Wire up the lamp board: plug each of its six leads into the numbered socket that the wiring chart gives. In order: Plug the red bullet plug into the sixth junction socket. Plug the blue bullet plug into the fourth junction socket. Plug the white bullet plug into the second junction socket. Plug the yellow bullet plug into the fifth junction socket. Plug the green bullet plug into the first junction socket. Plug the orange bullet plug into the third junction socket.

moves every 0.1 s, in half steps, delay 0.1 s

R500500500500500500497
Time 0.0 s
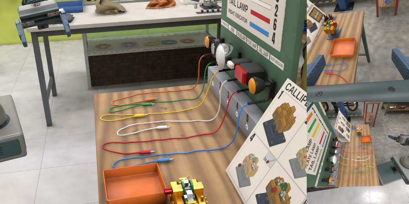C525 R421572510534549420406512468110e328519516

R509506501501496504500
R521518505503492508492
R540534509505486513500
R554548512506480517485
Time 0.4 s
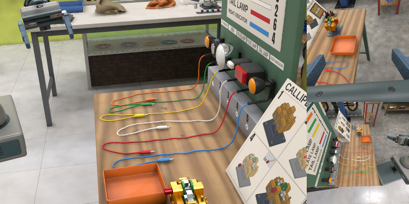C525 R426576511535552422407508463102e331518518

R562556513509476520500
R566562512509472520494
R568564511509470520500
R567566509511470517493
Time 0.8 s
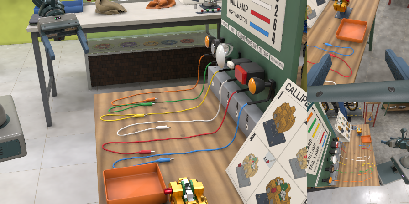C525 R439589513540563433415497447089e341516524

R565568510511470517500
R565570508510468516492
R564570506512468515500
R565570502513468512492
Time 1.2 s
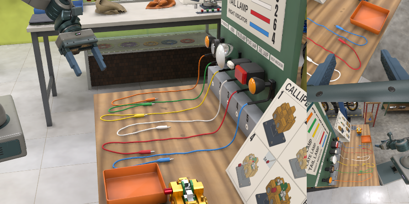C525 R452603515545572447429493430074e353514531

R564570500512466508500
R563570498511464507492
R559568493510464505500
R560568489509464501491
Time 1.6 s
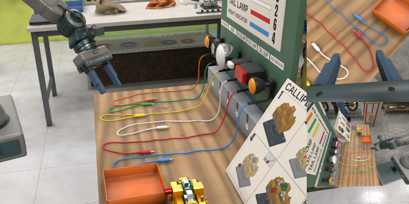C525 R465618515551579465448495415058e368516539

R558566483508464497500
R554564480509464495497
R550560473507464491500e580526481
R546554468504464488500e581530483
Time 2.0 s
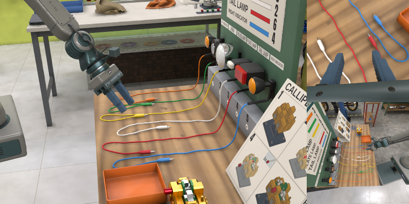C525 R477631511560579483471502404046e385521539

R541548466501466485500e581536489
R535544462500468483500e579540490
R526540456498470482500
R522534456495470481500
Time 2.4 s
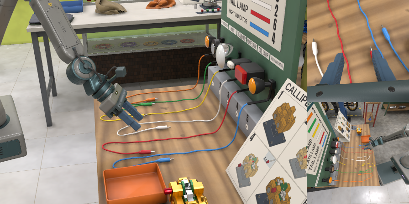C525 R484641503570571498494504400046e401529537

R516524462495476481500
R508518469496482484500
R501510480497490491500
hold
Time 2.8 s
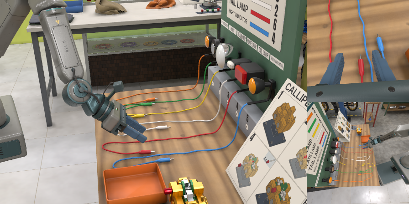C525 R486645496577563506507500400046e410535532

R500500500499500498500
hold
R500500500
R500500500500500500480
R500510500
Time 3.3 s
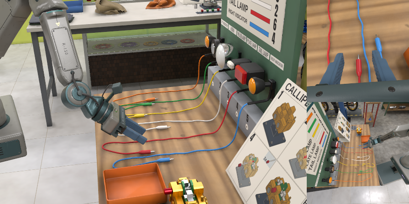C525 R486645496578563506507500400046e411535532

R498528501500502500474
R498542501
R498548501500502500500
R500544500
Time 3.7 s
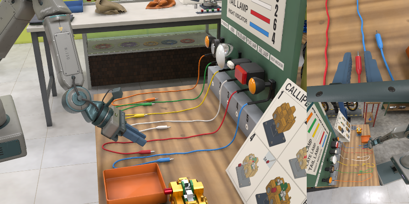C525 R486651496578562505506500400020e416540533

R500536500
R500522500
R498510501
hold
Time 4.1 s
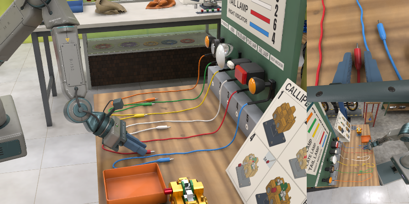C525 R486657496578562505506500400020e420544533

R500504500500500500496
hold
R500502500501500502500
hold
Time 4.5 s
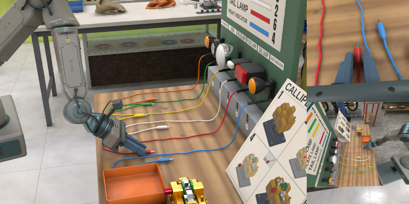C525 R486657496578562505506500400016e420545533

hold
hold
R500500500500500500484
hold
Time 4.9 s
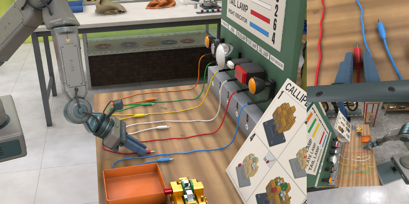C525 R486657496578563505506500400010e420544533

hold
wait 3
R511482502
R527460503
R548440502
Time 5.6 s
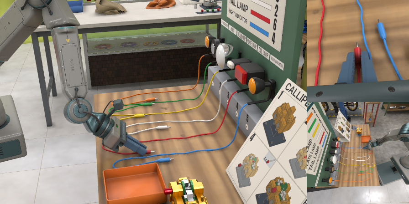C525 R488655496578562505506500400010e418542533

R565436497
R583442488500498500500
R591454481500494500500
R597468475500492500500
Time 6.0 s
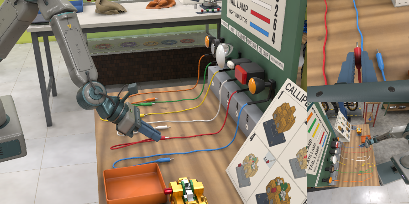C525 R502643495578563506507500400010e416540531

R598478472500490500500
R602486475500490500500
R603490483500492500500
R604496494
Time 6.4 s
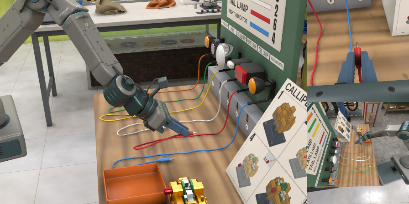C525 R523638490577563511514500401010e424549526

R605502502499498498500
R602510509
R593518515
R574526515
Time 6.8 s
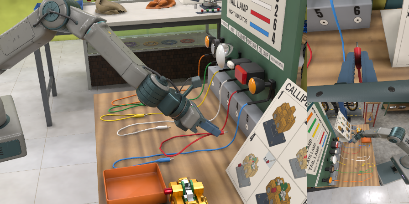C525 R544639490577563512516500401010e434564525

R556532513
R541536508
R530536506500500500500
R520530503
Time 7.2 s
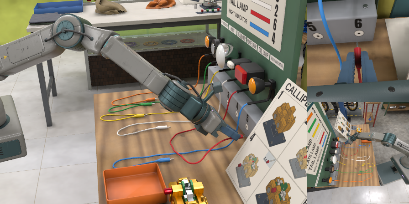C525 R555646492577562512515500401010e439576524

R512520504
hold
hold
R500500500
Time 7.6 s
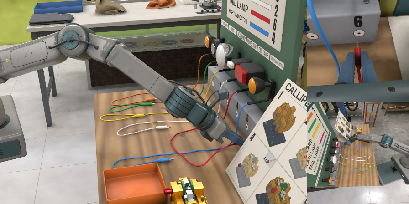C525 R558649492577562512515500401010e441579523

R500500500
hold
R504498499
R506498500
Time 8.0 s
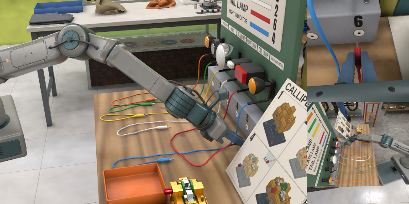C525 R558649492577562512515500401010e441579523

R508500499
R508498499
R510498498
R510498498
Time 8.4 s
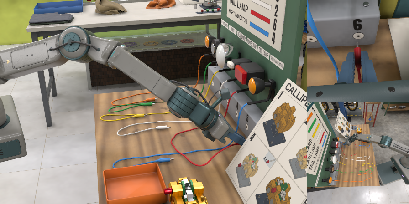C525 R560649492577562512515500401010e441582523

R508500499
R508498499
R509500501
R511500502
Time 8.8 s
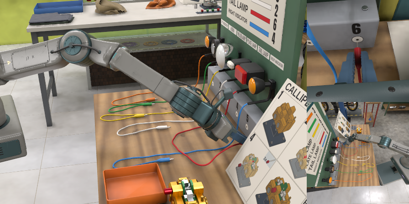C525 R562649491577562512515500401010e442584522

R511500502
R511498502
R510500503
R512500504
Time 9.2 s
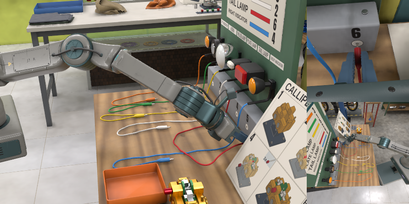C525 R563649491577563512515500401010e443587522

R514500503
R515500505
R515500505
R517500506
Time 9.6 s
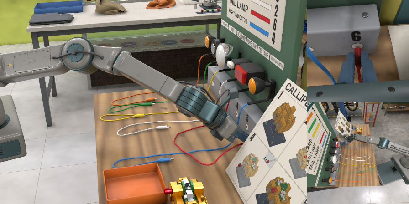C525 R565649492577563512515500401010e443590521

R519500506499500498500
R519502506
hold
hold
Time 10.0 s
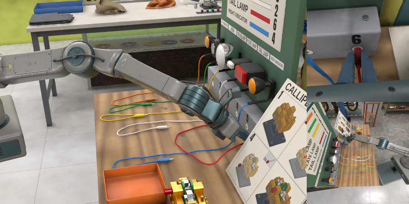C525 R566649492576564512515500401010e444592521

hold
R507500502
R498500501
R496500501
hold
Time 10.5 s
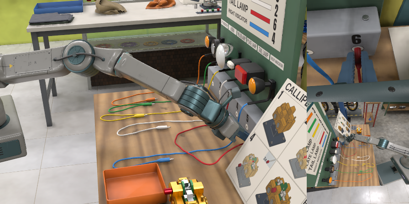C525 R566649492577563511515500401010e443590522

hold
R500498500500500500500
hold
hold
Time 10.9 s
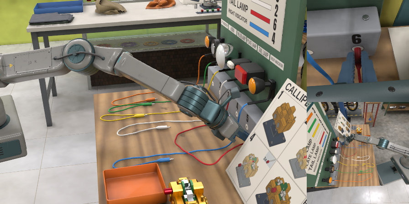C525 R566649492577563511514500401010e443590522

hold
R498500501500500500516
hold
R498498501
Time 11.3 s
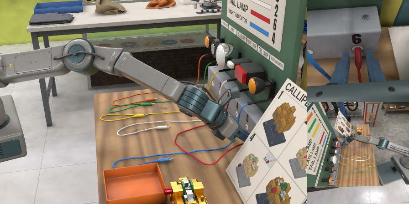C525 R566649492577563511514500401026e443590522

R487490499
R470478494
R447460490
R431450487502500499500
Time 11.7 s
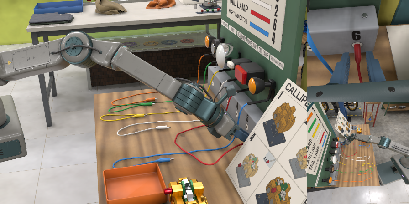C525 R560645491577563511514499401026e441580524

R418448486
R409454485
R405472484499500503500
R401490485500500504508
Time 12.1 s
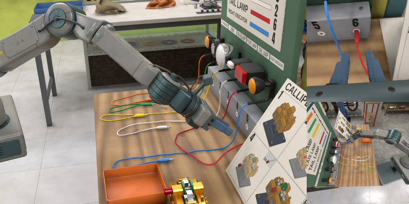C525 R542636489577562511514500401026e431559525

R400510488500500506500
R400524488500500506516
R400532488498500507500
R402534489499500509500
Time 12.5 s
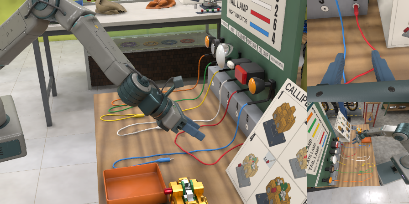C525 R521639487575565511514499401044e423548525

R407532490
R411532490500500506500
R429526492
R449518495500500504500
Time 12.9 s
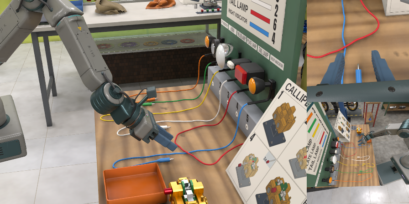C525 R504645485573568510514500401044e418543524

R473510497
R489504498
hold
hold
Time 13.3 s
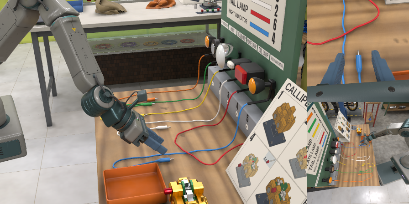C525 R500647485572569510514500401044e418542524

R502500499
hold
R500506500500500500477
R500518500
R500532500500502500494
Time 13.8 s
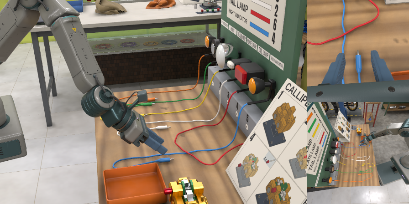C525 R500648485572569510514500401021e418543524

R502538499
R500536500
R500530500
R500522500
